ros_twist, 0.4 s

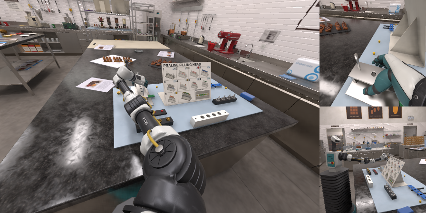R 399 -831 83, 31 -48 -82, -84 -54 0, 84, tips 15 -2 124, 21 96 125, 4 97 125, -12 97 122, -28 97 106. Base. Head -75 38. Camera 51 -90 506, 16 -76 -63, -96 -26 7

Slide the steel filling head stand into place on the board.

twist: {linear: {x: 0.004, y: -0.006, z: -0.010}, angular: {x: -0.02, y: 0.00, z: -0.02}}
gripper: {position: 0.073}
thumb: {thumb_x: -0.001, thumb_y: 0.014, thumb_z: 0.000}
index: {index_x: 0.000, index_y: -0.016, index_z: -0.001}
middle: {middle_x: 0.000, middle_y: -0.013, middle_z: 0.000}
ring: {ring_x: 0.000, ring_y: -0.012, ring_z: 0.000}
little: {little_x: 0.000, little_y: -0.037, little_z: 0.010}
cmd_vel: {linear: {x: 0.000, y: 0.000}, angular: {z: 0.000}}
head: {pan: 0.00, tilt: 0.00}
